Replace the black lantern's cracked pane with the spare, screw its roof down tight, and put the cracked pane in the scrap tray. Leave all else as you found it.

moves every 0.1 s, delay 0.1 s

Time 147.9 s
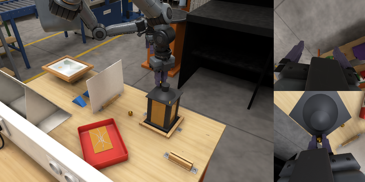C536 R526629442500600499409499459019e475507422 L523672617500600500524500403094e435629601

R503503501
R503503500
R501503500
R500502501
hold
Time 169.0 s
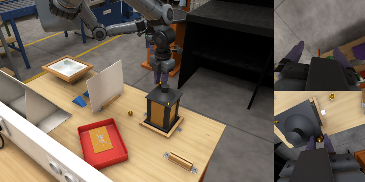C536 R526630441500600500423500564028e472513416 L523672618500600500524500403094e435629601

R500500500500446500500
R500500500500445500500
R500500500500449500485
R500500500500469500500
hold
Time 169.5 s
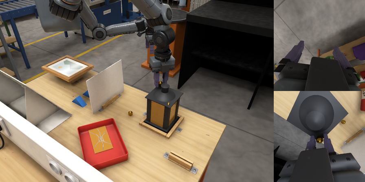C536 R526630441500600500406500467028e474506423 L523672618500600500524500403094e435629601

R500499500500499500500
hold
hold
R500499500500500500493
R500499500500500500504
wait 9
R500498500500523500500
R500497500501547500500
R501497500501554500500
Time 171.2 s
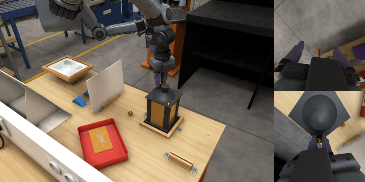C536 R526630441500600500402500482019e474508420 L523672618500600500524500403094e435629601

R501497500500554500500
R501497500500555500500
R501497500500555500500
R501497500500555500500
R501498500500554499500
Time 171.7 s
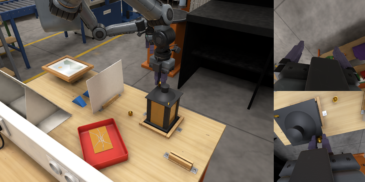C536 R525630441500600500436500577019e472515414 L523672618500600500524500403094e435629601

R501498500500554499500
R501498500500555500500
R501497500500555500500
R501497500500555500500
R501498500500555500500
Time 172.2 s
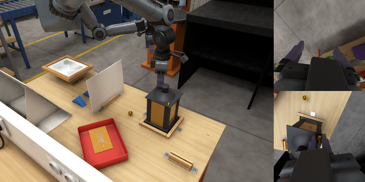C536 R525630441500600500525500597019e471521409 L523672618500600500524500403094e435629601

R501498500500555500500
R501498500500554500500
R501498499500554500500
R501498499500555500500
R501498499500555500500
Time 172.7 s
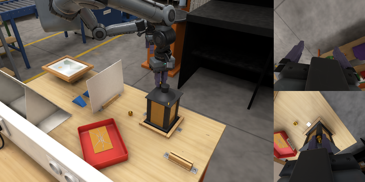C536 R526630441499600500597501526019e470527406 L523672618500600500524500403094e435629601

R501498500499555500500
R501498500499555500500
R501498499500555500500
R500498499500555500500
R500498499500554500500
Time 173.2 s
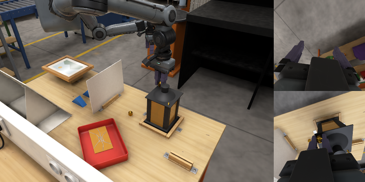C536 R526630441500600500569501428019e469531404 L523672618500600500524500403094e435629601

R500498499500554500500
R501498500500555500500
R501498500500551500510
R501498500500531500509
R501498500500510500500
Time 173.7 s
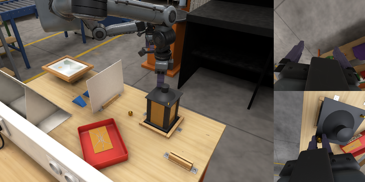C536 R526630441500600500469500405019e469534403 L523672618500600500524500403094e435629601

hold
R499499499500496500500
R499500500500476500500e499501499
R499500500500455500500
R500500500500447500500
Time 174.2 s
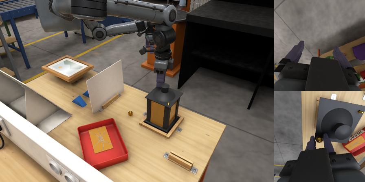C536 R526629441500600500490500400028e468534403 L523672618500600500524500403094e435629601

R500500500500445500500
R500500500500444500500
R500499500500444500500
R500500500500445500500e501495502
R500500500500445500500
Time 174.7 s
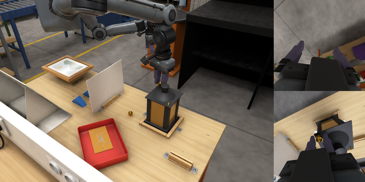C536 R526629441500600500576501435028e469530404 L523672618500600500524500403094e435629601

R500500500500445500500
R500500500500445499500
R500500500500444499500
R500500500500444500500
R500499500500445500500
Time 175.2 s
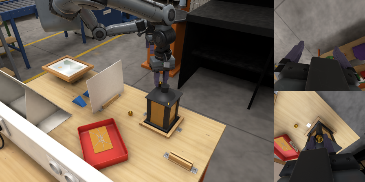C536 R526629441500600500594500535028e469526406 L523672618500600500524500403094e435629601

R500500500500445500500
R500500500500444500500
R500500500500444500500
R500500500500445500500e501491505
R500500500500445500500
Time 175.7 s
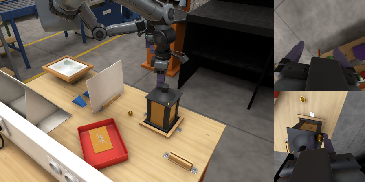C536 R526629441500600500513500599028e471519410 L523672618500600500524500403094e435629601

R500500500500445500500
R500499500500445500500
R500499500500445500500
R500500500501448500472
R500500500501468500500
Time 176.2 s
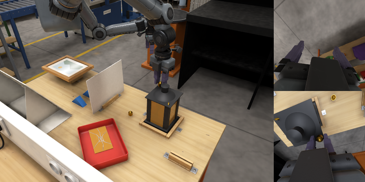C536 R526629441500600499420500560028e472513415 L523672618500600500524500403094e435629601

hold
R500500500500499500500
hold
hold
hold
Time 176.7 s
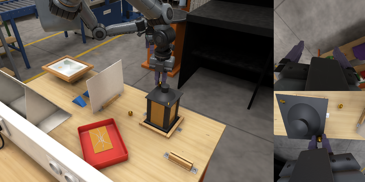C536 R526629441500600500406500534019e472511417 L523672618500600500524500403094e435629601

hold
R501501500500524500500
R501501500500547500500
R501502500499554500500
R501502500499556500500
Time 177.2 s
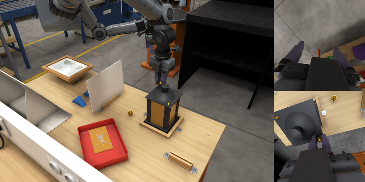C536 R526629441500600500431500572019e472513415 L523672618500600500524500403094e435629601

R501502500500556499500
R501502500500556499500
R501502500500556500500
R501502500500556500500
R501502500500556500500
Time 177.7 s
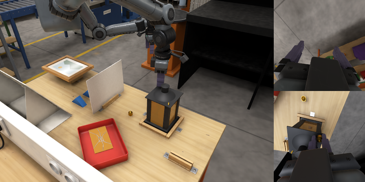C536 R526629441500600500530500595019e470521409 L523672618500600500524500403094e435629601

R501502500500556500500
R501502500500556500500
R501502500500556500500
R500502500500556500500
R500502499500556500500
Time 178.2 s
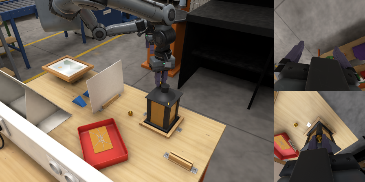C536 R526629441500600500598500520019e469527406 L523672618500600500524500403094e435629601

R501502500500556500500
R501502500500556500500
R501502500500556500500
R500502500500556500500
R500502500500556500500
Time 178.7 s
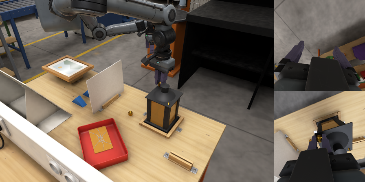C536 R526629441500600500565500424019e469531404 L523672618500600500524500403094e435629601

R500502500500552500500
R500502499500533500500
R500502499500513500500
hold
hold
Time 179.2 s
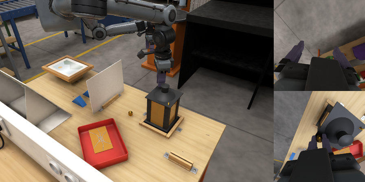C536 R526629441500600500511500401019e468533403 L523672618500600500524500403094e435629601

R500500500500500500500
hold
hold
hold
R500500500500500500510
R500500500500500500509
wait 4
R500499500
R500490500500501500500e498492501
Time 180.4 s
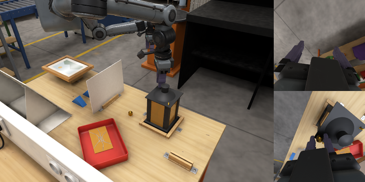C536 R526629441500600500511500401028e468533403 L523672618500600500524500403094e435629601

R499479500500500500504e495482503
R491476498500485500500e488476502
R478481496500466501500e479479497
R465496495500457500500e472487492
R456512493500456500500e467497487
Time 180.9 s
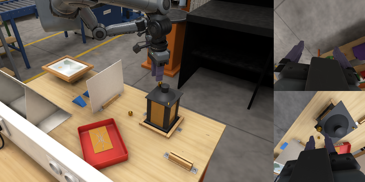C536 R519620440500600500544500410032e463524403 L523672618500600500524500403094e435629601

R454524493500455500500e472501490
R457534494500453501500e479501492
R464542494500452501500e491505495
R472547496500451500500e501512496
R481550497500452500500
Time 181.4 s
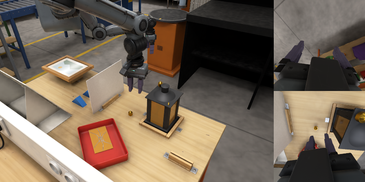C536 R497637436500600500598501478032e450525398 L523672618500600500524500403094e435629601

R489552498500455500500
R494545499500467499500
R497533500499482499500
R500519500499493500500
R500507500500498500500
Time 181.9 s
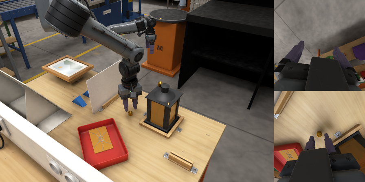C536 R492661436500600500592500538032e454541395 L523672618500600500524500403094e435629601

hold
hold
hold
R501501500
R501503499
R500505499
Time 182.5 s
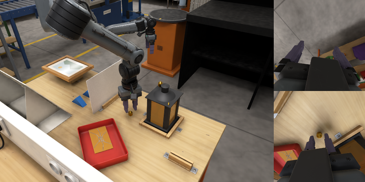C536 R492662435500600500592500539032e454543395 L523672618500600500524500403094e435629601

R500505500
R500505500
R500505500
R500506500
R500506500
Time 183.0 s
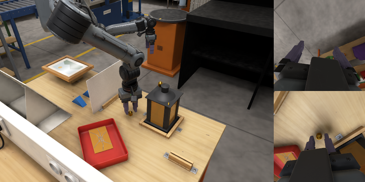C536 R492665435500600500592500539032e454547394 L523672618500600500524500403094e435629601

R500506500
R500505500
R499505500
R500505500
hold
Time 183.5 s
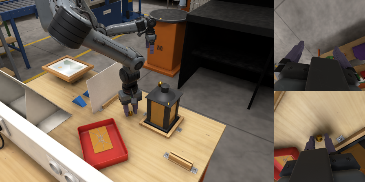C536 R492668435500600500592500539032e454549394 L523672618500600500524500403094e435629601

R500500500
R500499500500500500480
hold
R500500500
hold
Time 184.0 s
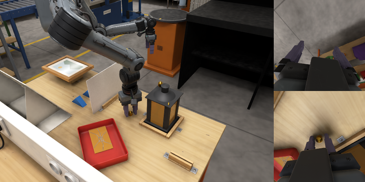C536 R492668435500600500592500539032e454550394 L523672618500600500524500403094e435629601

hold
hold
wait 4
R501501500
hold
hold
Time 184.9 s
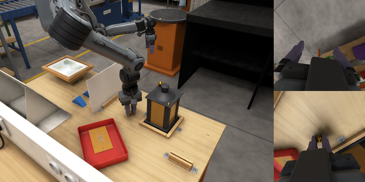C536 R492668435500600500592500539019e454550394 L523672618500600500524500403094e435629601

R501489500500494500500
R501475500500485500500
R501460499500473500500
R502451498500461500500
R505449496500455500500
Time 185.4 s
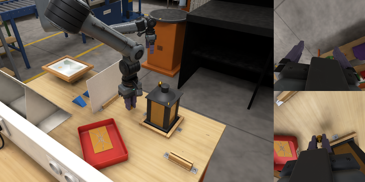C536 R493655435500600500576500566019e454539395 L523672618500600500524500403094e435629601

R509452494500454500500
R514456491500453501500e491458515
R519460487500453501500e493464515
R525464483501453500500e496472514
R530468479501453500500e502478514
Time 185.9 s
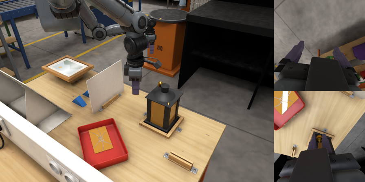C536 R502628429500600500486500599019e449510405 L523672618500600500524500403094e435629601

R535474475500453500500e510483515
R540478473500453500500e518487517
R542481472500453500500e523489518
R540486472500453499500e526492519
R534495476500454499500
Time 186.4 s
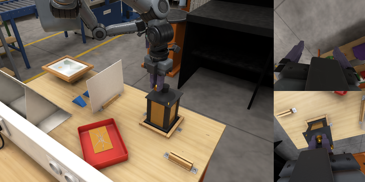C536 R523616414500600500413500550019e460503415 L523672618500600500524500403094e435629601

R526504482499458499500
R515511489499468499500
R507513495500479500500
R502508498500490500500
hold
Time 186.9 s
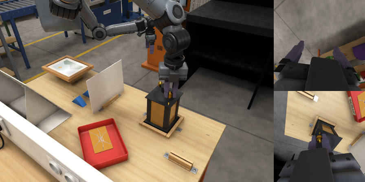C536 R531620409500600500400500500019e469504419 L523672618500600500524500403094e435629601

hold
R499501500500500500500
R499503501
R500505502
R500505502
R500505501
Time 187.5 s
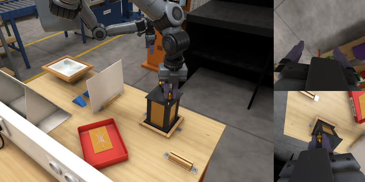C536 R531622409500600500400500500019e469505419 L523672618500600500524500403094e435629601

R500505501
R500505500
R500505500
R500506500
R500506500
